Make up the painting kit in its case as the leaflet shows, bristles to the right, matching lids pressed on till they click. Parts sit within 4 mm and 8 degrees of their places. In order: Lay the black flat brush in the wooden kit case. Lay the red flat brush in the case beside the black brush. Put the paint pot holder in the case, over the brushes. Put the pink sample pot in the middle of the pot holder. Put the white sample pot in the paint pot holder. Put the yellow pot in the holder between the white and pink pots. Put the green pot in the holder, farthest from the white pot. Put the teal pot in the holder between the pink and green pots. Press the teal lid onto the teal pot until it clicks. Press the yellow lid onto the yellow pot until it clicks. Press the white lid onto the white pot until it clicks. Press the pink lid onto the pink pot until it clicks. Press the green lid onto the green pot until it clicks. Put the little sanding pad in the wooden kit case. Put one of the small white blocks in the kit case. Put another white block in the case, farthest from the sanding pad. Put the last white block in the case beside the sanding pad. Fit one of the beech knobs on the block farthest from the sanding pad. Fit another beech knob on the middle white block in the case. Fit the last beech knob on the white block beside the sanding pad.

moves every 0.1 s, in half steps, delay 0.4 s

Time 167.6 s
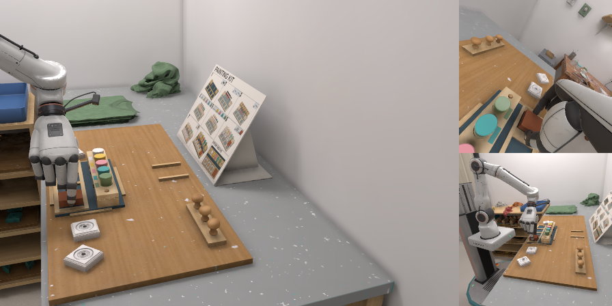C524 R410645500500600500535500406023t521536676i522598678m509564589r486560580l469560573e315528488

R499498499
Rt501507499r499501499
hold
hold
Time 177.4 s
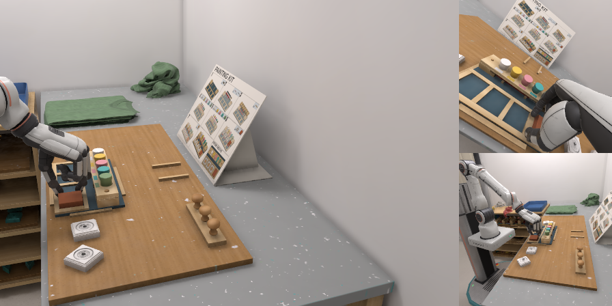C524 R407646507500600500594500534013t522542677i526590678m504562606r486557594l470555585e290527481

Rm498500500
R499498504i500501500m498500500
R497498506i501501500m498500500
R497496506m498500500
hold
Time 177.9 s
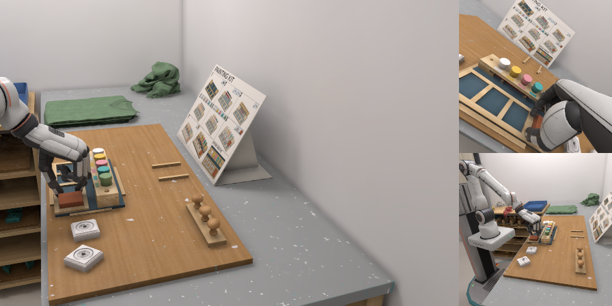C524 R407646507500600500594500534013t522542677i529590678m503562606r486557594l470555585e290527481

R500496500
hold
hold
hold
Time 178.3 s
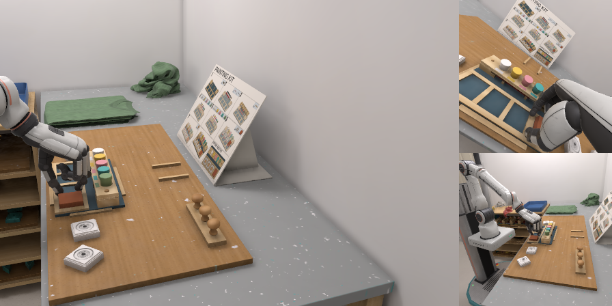C524 R406645508500600500594500534013t522542677i530590678m501562606r486557594l470555585e290528480

hold
hold
Rr499500500
hold
hold
Rm499500500
hold
hold
hold
hold
hold
hold
hold
hold
hold
hold
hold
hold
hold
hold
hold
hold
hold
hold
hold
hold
Rr499500500
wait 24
Rr501500500
hold
hold
hold
hold
hold
hold
Rt500493500i501506501
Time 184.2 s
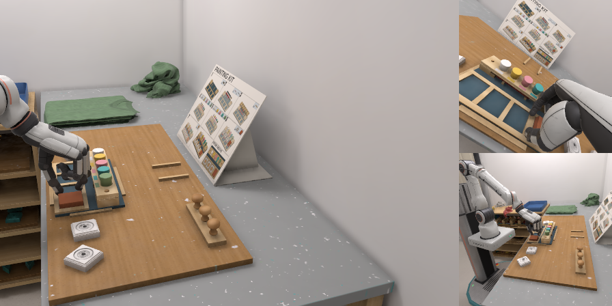C524 R406645508500600500594500534013t522542677i531591678m501562606r485557594l470556585e290528480

R499500499501500499500t500488500i501512501
Rt500484500i500516500
R499498499500500497500i499512500
R499498499501500496500
Ri499502500
R500500497501500496500
R500498497i499500500r499500500
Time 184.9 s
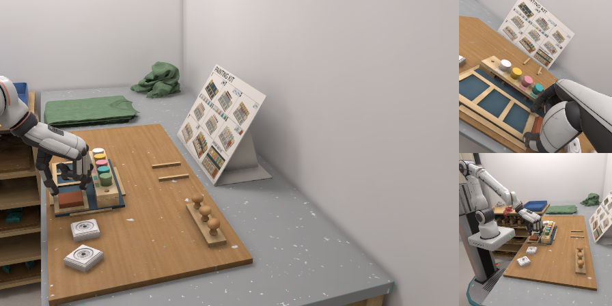C524 R406645508502600501594498534037t521526677i531607678m501562606r485557594l470556585e289528480

R497498497503500497500
R499498499503500497500i499500500
R500498497501500496500
R500498494i499499500
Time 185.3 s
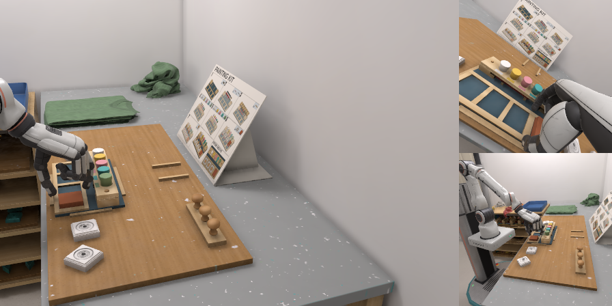C524 R406645507504600501594495534039t522525677i531609678m501562606r485557594l470556585e288528480

R500500492
R503502492i499499500
R504502490r499500500
R503500489i499500500
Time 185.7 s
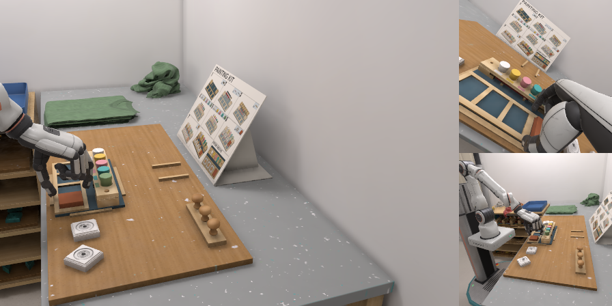C524 R406645507507600503594493534039t522525677i530609678m501562606r484557594l469556585e286528480

R503500489i499500500
R503502489i498500500
R504502487i498499500
R504500490
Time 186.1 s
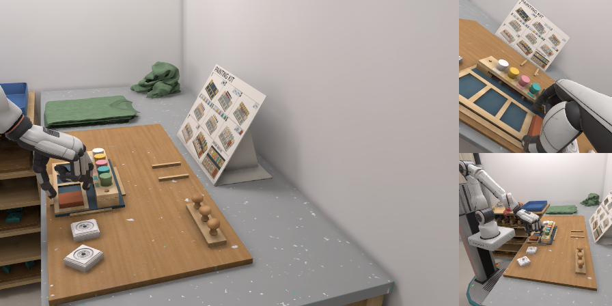C524 R407645505507600503594493534039t522525677i530609678m501562605r484557594l469556585e287528481

R504500496
hold
R503500500
hold
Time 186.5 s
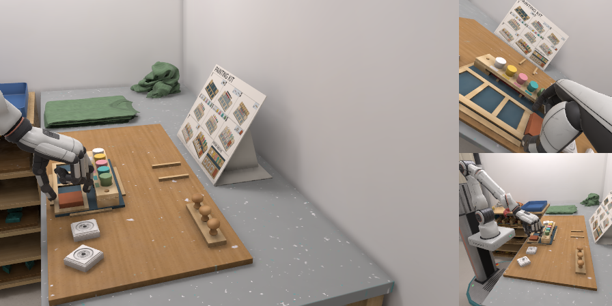C524 R408645503507600503594493534039t522525677i529609678m501561605r483557594l469555585e288528482

R503500500
hold
R501498501
hold
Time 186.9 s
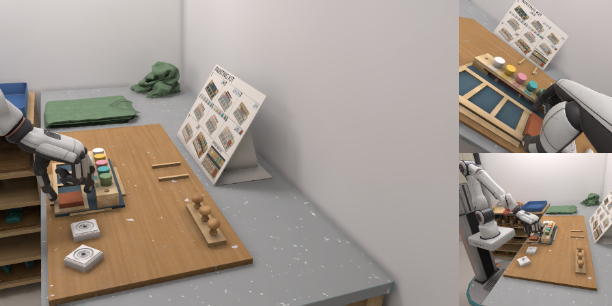C524 R409646503506600503594493534039t522525677i529609678m501561605r483557594l469555585e289528482

Ri498499500
hold
R497498497
hold
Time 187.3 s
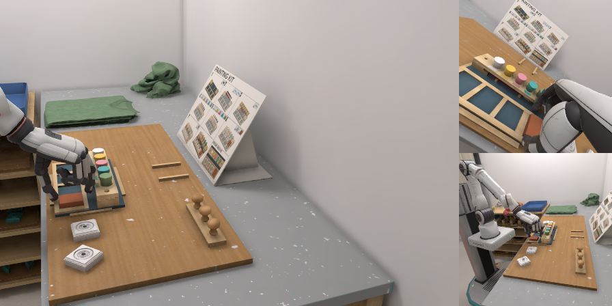C524 R409646503506600502594493534039t522525677i529609678m501561605r483557594l469555585e289528481

R496498499m500501500
hold
R499498499
hold
hold
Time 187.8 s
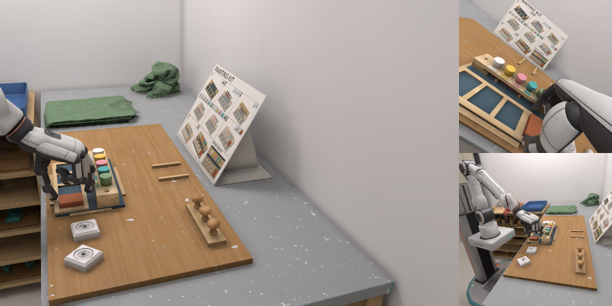C524 R409645503507600503594493534039t522525677i528610679m501561605r483557594l469555585e289528481

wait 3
Rm501500501
R501500499
hold
Ri499498500
hold
R500492497t500497500i498502500
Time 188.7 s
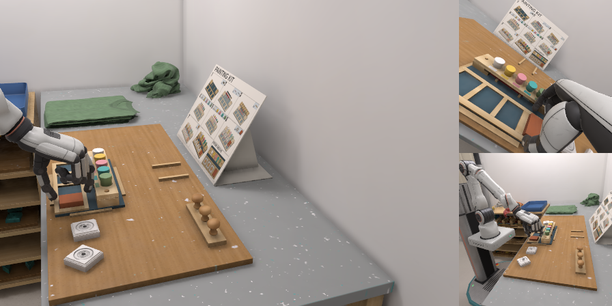C524 R408645503507600503594493534039t522525677i528610679m501561605r483557594l469555585e289528482

R504472493
R512454480500498500500
R528448451500496503500
R542458426499496504500
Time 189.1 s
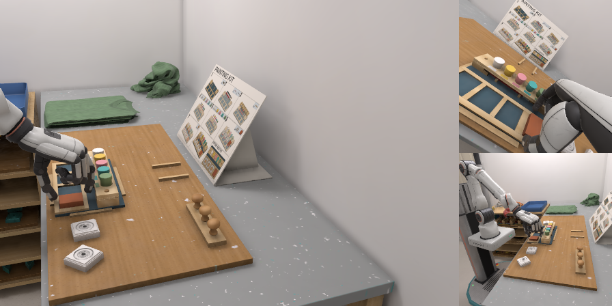C524 R409644502507600503594493534041t521524677i527611679m502561605r483557594l469555585e288528482

R552478410497494506500m501501501
R555498405496494507500
R552518410498496507500i499499500
R543534424497496506500i498498500
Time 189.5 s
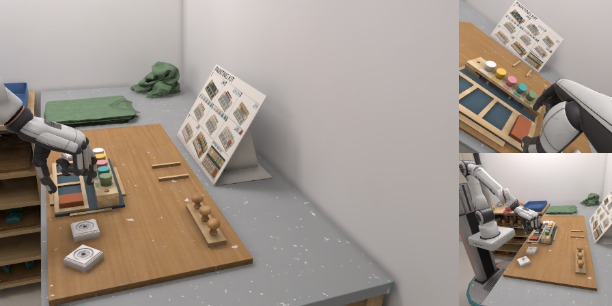C524 R414635493506600502593494537043t521522677i526613679m502561605r483557594l469555585e290528483

R529546447
R513544476
R503526492
Rm501501500
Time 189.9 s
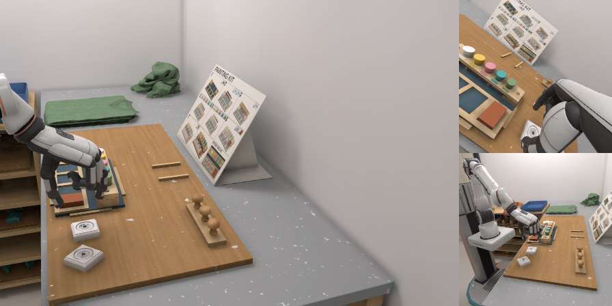C524 R425638474500600501591499541044t521522677i526613679m503561605r483557594l469555585e309527480

hold
hold
hold
R499510501i499498500
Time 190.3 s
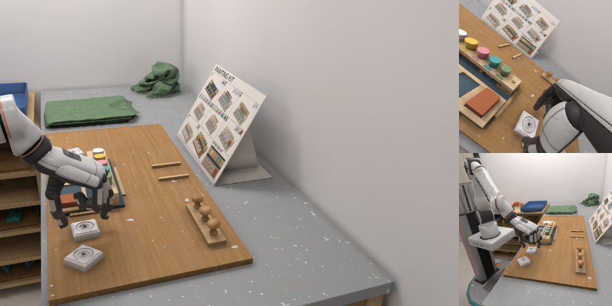C524 R427644470500600500591500541044t521522677i525613679m503561605r484557594l469555585e314527478

R499520501
R497526500m501500501
R499522499i498498500
R499514499
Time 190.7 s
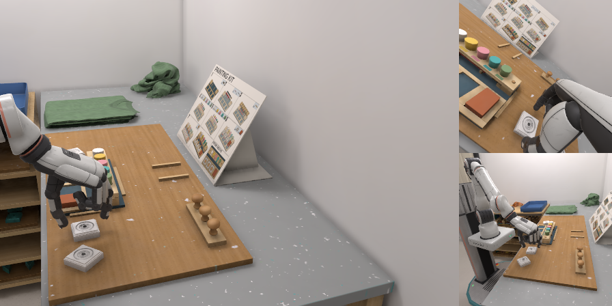C524 R427645471500600500591500541044t521522677i524613679m504562604r484557594l469555585e314527479

hold
Ri498498500
Rt500503500m501501501r501500500
Rt500505500i499495500
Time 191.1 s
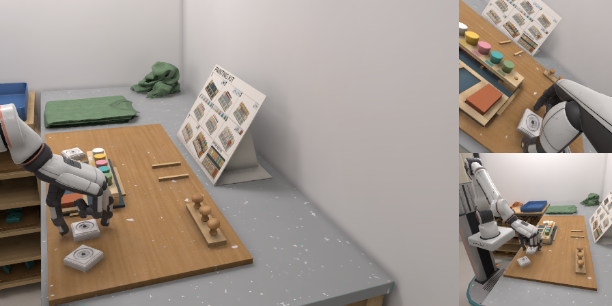C524 R426650471500600500591500541044t521522677i523613679m505561605r484557594l469555585e317528478

Rt500505500m501501501
Rt500505500m501501501
Rt500504500i499495499
Rt500504500i499494499
Rt500504500
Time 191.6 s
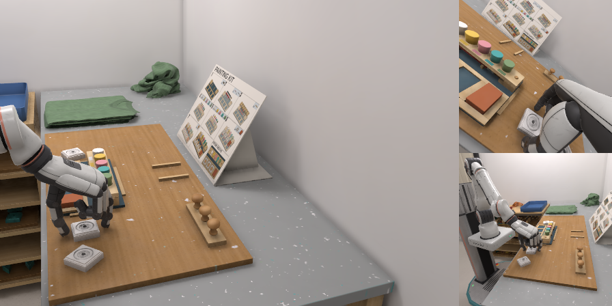C524 R426650471500600500591500541039t522526677i522612679m506561605r485557594l469555585e317528478

Rt500504500i500495500m501501501
Rt500504500
Rt499500500i499496500
Rt500503499i500498499m500501500r500500499l501500499
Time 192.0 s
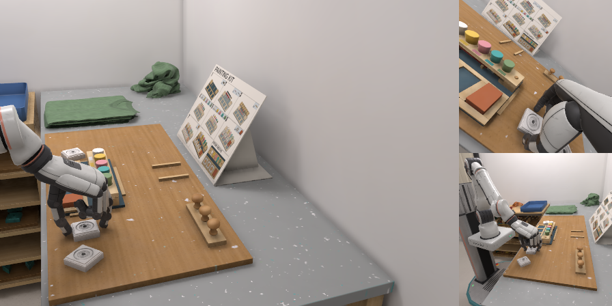C524 R426650471500600500591500541034t522529677i522609678m506561605r485557594l469555585e317528478

Rt500507498i500494499m501500497r500500496l501500497
Rt501512498i501490499m501500495l501501496
Rr501500496
Ri501489499m501500495r501501496l501501496
Rm501500496r501501496
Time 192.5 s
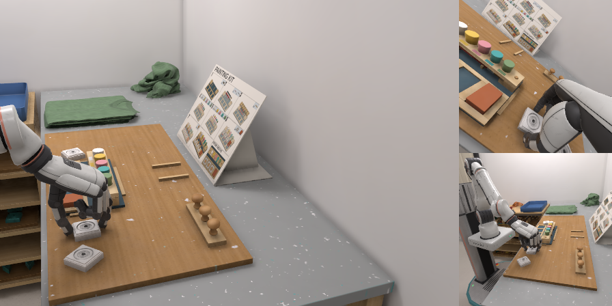C524 R426650471500600500591500541031t521531677i522607678m508562605r485557594l469555585e317528478

Rm500500496r500501496l501501497
Rm500500496r500501496l501501497
Rm500500496r500501496l500501497
R499496501m500500496r500501496l500501497
